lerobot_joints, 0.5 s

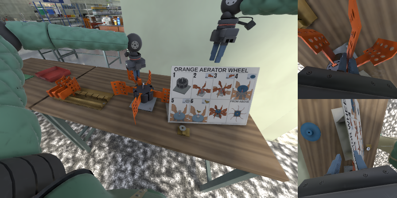R joints 125 38 -109 102 -57 94 -45, 709 -146 298, -14 -4 -99, -96 -25 15, 40. L joints 119 55 -115 117 104 -82 103, 681 266 141, 0 0 -100, 72 -70 0, 7. Torso joints 510. Base. Camera 143 25 476, 72 21 -66, 28 -96 0
{"right_j1.pos": 125.4, "right_j2.pos": 38.3, "right_j3.pos": -109.3, "right_j4.pos": 102.3, "right_j5.pos": -57.1, "right_j6.pos": 94.3, "right_j7.pos": -45.4, "right_grip.pos": 36, "left_j1.pos": 119.4, "left_j2.pos": 54.8, "left_j3.pos": -114.9, "left_j4.pos": 117.0, "left_j5.pos": 104.0, "left_j6.pos": -82.0, "left_j7.pos": 103.4, "left_grip.pos": 6, "t1.pos": 509.6, "forward.pos": 0.0, "left.pos": 0.0, "turn_left.pos": 0.0}

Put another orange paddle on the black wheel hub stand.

{"right_j1.pos": 125.4, "right_j2.pos": 38.3, "right_j3.pos": -109.3, "right_j4.pos": 102.3, "right_j5.pos": -57.1, "right_j6.pos": 94.3, "right_j7.pos": -45.4, "right_grip.pos": 36, "left_j1.pos": 119.2, "left_j2.pos": 54.8, "left_j3.pos": -115.0, "left_j4.pos": 117.2, "left_j5.pos": 103.6, "left_j6.pos": -82.0, "left_j7.pos": 103.5, "left_grip.pos": 0, "t1.pos": 509.6, "forward.pos": 0.1, "left.pos": -0.1, "turn_left.pos": 0.0}
